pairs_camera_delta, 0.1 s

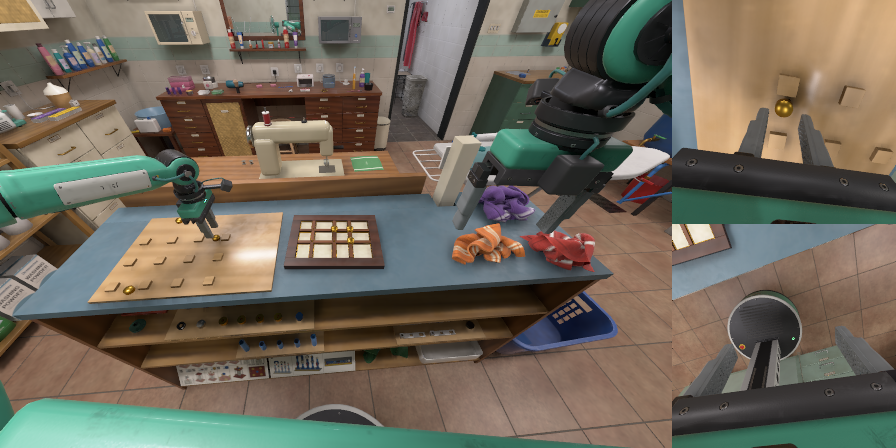R 239 -4 318, 0 73 69, 100 4 -5, 110. L -377 16 678, 0 72 69, 8 69 -72, 34. Base. Camera 531, 0 -72 -69

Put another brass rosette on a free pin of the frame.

R: position x=+0 y=+0 z=+0 rotation rx=+0.0 ry=-0.1 rz=+0.1 | L: position x=+0 y=+3 z=+3 | base forward=+0 left=+0 turn_left=+0.0
